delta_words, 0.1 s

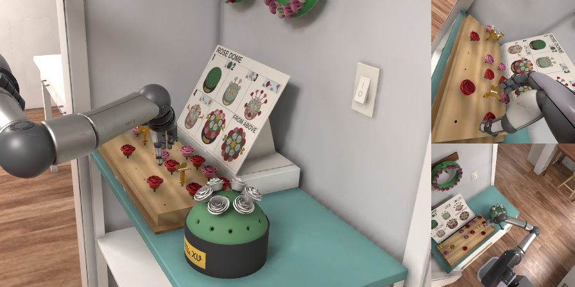R -109 483 1083, 5 99 10, 12 -10 99, 62, tips 12 2 105, 20 76 106, 6 77 105, -8 34 55. Base. Camera 1503, 1 39 92, 100 -3 0

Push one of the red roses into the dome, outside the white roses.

R left 28 down 37 away 52 tipnear 4 ccw 3 tipleft 2 open 1t500499499i500499500m500501501r500500499 B500500500
